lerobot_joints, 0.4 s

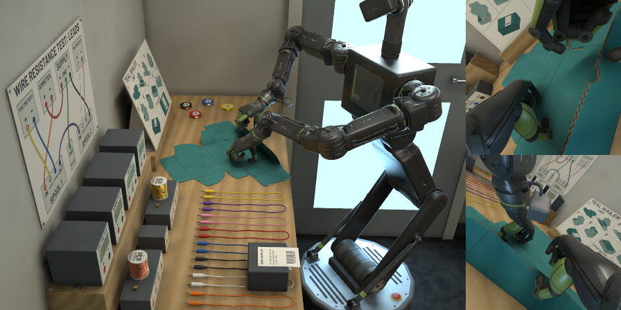R joints 74 87 -107 130 -5 -31 87, 425 -295 65, 38 9 -92, 89 22 39, 31, tips 15 15 107, 16 78 107, 6 43 74, -10 40 66, -21 39 60. L joints 70 -9 -93 69 40 -61 59, 483 -194 -3, 0 1 -100, -86 51 0, 25, tips 15 -20 106, 16 -75 106, 6 -44 73, -9 -41 65, -21 -39 58. Torso joints 447. Base. Camera 1180 1302 1051, -34 -78 -53, -92 40 0
{"right_j1.pos": 74.4, "right_j2.pos": 87.0, "right_j3.pos": -107.3, "right_j4.pos": 130.1, "right_j5.pos": -4.6, "right_j6.pos": -31.1, "right_j7.pos": 87.4, "right_grip.pos": 32, "right_thumb_x.pos": 15.4, "right_thumb_y.pos": 14.8, "right_thumb_z.pos": 107.2, "right_index_x.pos": 16.1, "right_index_y.pos": 77.7, "right_index_z.pos": 107.2, "right_middle_x.pos": 5.9, "right_middle_y.pos": 43.4, "right_middle_z.pos": 74.2, "right_ring_x.pos": -9.7, "right_ring_y.pos": 39.7, "right_ring_z.pos": 66.3, "right_little_x.pos": -21.4, "right_little_y.pos": 39.1, "right_little_z.pos": 59.7, "left_j1.pos": 69.6, "left_j2.pos": -8.6, "left_j3.pos": -93.4, "left_j4.pos": 69.1, "left_j5.pos": 39.9, "left_j6.pos": -60.9, "left_j7.pos": 59.2, "left_grip.pos": 26, "left_thumb_x.pos": 14.6, "left_thumb_y.pos": -19.7, "left_thumb_z.pos": 105.6, "left_index_x.pos": 16.4, "left_index_y.pos": -75.3, "left_index_z.pos": 105.9, "left_middle_x.pos": 6.0, "left_middle_y.pos": -43.8, "left_middle_z.pos": 73.0, "left_ring_x.pos": -9.5, "left_ring_y.pos": -40.6, "left_ring_z.pos": 64.7, "left_little_x.pos": -20.9, "left_little_y.pos": -39.3, "left_little_z.pos": 58.4, "t1.pos": 446.6, "forward.pos": 0.0, "left.pos": 0.0, "turn_left.pos": 0.0}

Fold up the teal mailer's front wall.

{"right_j1.pos": 80.1, "right_j2.pos": 91.5, "right_j3.pos": -101.9, "right_j4.pos": 135.5, "right_j5.pos": 28.4, "right_j6.pos": -35.5, "right_j7.pos": 60.9, "right_grip.pos": 30, "right_thumb_x.pos": 14.8, "right_thumb_y.pos": 15.4, "right_thumb_z.pos": 106.2, "right_index_x.pos": 15.9, "right_index_y.pos": 77.7, "right_index_z.pos": 106.9, "right_middle_x.pos": 5.8, "right_middle_y.pos": 43.4, "right_middle_z.pos": 74.2, "right_ring_x.pos": -9.9, "right_ring_y.pos": 39.8, "right_ring_z.pos": 66.6, "right_little_x.pos": -21.0, "right_little_y.pos": 39.3, "right_little_z.pos": 60.2, "left_j1.pos": 67.9, "left_j2.pos": -8.5, "left_j3.pos": -94.7, "left_j4.pos": 67.9, "left_j5.pos": 38.4, "left_j6.pos": -59.2, "left_j7.pos": 59.8, "left_grip.pos": 29, "left_thumb_x.pos": 15.9, "left_thumb_y.pos": -17.5, "left_thumb_z.pos": 106.6, "left_index_x.pos": 15.6, "left_index_y.pos": -76.5, "left_index_z.pos": 107.2, "left_middle_x.pos": 6.0, "left_middle_y.pos": -43.8, "left_middle_z.pos": 73.1, "left_ring_x.pos": -9.5, "left_ring_y.pos": -40.6, "left_ring_z.pos": 64.4, "left_little_x.pos": -21.5, "left_little_y.pos": -39.4, "left_little_z.pos": 57.7, "t1.pos": 446.1, "forward.pos": 0.0, "left.pos": 0.0, "turn_left.pos": 0.0}
